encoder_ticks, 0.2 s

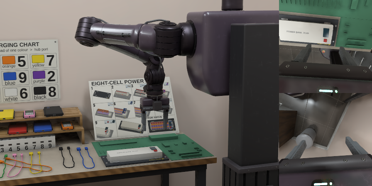R joints 29 5 13 87 -4 -116 54, 559 -333 174, 0 0 -100, 90 43 0, 110. L joints 100 52 -121 131 -68 -11 -14, 328 190 132, 1 0 -100, 0 -100 0, 77. Torso joints 799. Base. Camera -1245 680 576, 95 -26 -18, -27 -96 -1
2377,2103,2196,3034,2000,732,2666,110,3187,2636,673,3540,1271,1928,1885,77,799,0,0,2048

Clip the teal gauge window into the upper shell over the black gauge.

2378,2103,2196,3033,2000,732,2666,110,3202,2644,684,3562,1253,1943,1901,110,799,0,0,2048
